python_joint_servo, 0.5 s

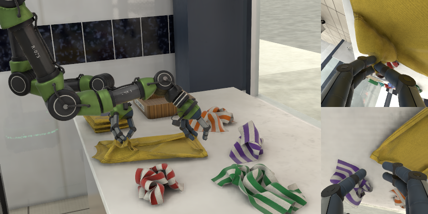R joints -5 11 87 -35 -62 -103, 652 -213 92, 35 12 -93, -53 84 -9, 30, tips 0 -25 145, 12 23 146, -12 23 146. L joints -35 -6 103 6 -54 -114, 398 -125 93, -13 -72 -68, 93 15 -33, 0, tips 0 7 146, 12 -5 147, -12 -5 147. Torso joints 721. Base. Camera 135 -1486 644, 27 91 -30, 95 -30 -5
right.servo_j([-0.089, 0.199, 1.511, -0.608, -1.074, -1.806])
right.gripper.move(0.030)
right.move_thumb(0.000, -0.025, 0.145)
right.move_index(0.012, 0.023, 0.146)
right.move_middle(-0.012, 0.023, 0.146)
left.servo_j([-0.612, -0.112, 1.799, 0.106, -0.948, -1.997])
left.gripper.move(0.000)
left.move_thumb(0.000, 0.007, 0.146)
left.move_index(0.012, -0.005, 0.147)
left.move_middle(-0.012, -0.005, 0.147)
torso.move(0.721)
base.move(0.000, 0.000, 0.000)

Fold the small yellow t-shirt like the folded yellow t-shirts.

right.servo_j([-0.128, 0.212, 1.475, -0.662, -1.076, -1.746])
right.move_thumb(0.000, -0.025, 0.146)
right.move_index(0.012, 0.024, 0.147)
left.servo_j([-0.596, -0.116, 1.803, 0.129, -0.947, -2.014])
left.move_thumb(0.000, -0.018, 0.131)
left.move_index(0.012, 0.014, 0.137)
left.move_middle(-0.012, 0.015, 0.136)
